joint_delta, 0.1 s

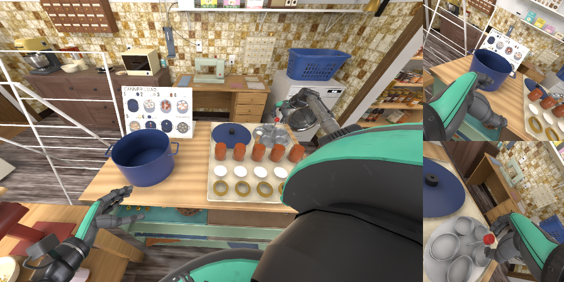R joints 30 59 3 43 62 -54 -39, 460 -733 143, 2 -16 -99, 99 -16 5, 40, tips 15 19 124, 24 74 125, 7 75 125, -10 40 66, -21 39 60. L joints -25 25 -8 134 46 -39 43, 356 57 174, 13 -87 -47, -99 -14 -1, 90, tips 15 6 124, 21 -99 126, 4 -100 125, -12 -100 122, -28 -100 105. Torso joints 395. Base. Head -32 42. Camera 77 -44 599, 62 -39 -68, -52 -85 1

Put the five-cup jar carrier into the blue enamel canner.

R507485497476499520482501t500500500i500500500m500500500r500500500l500500500 Lt500500500i500500500m500500500r500500500l500500500
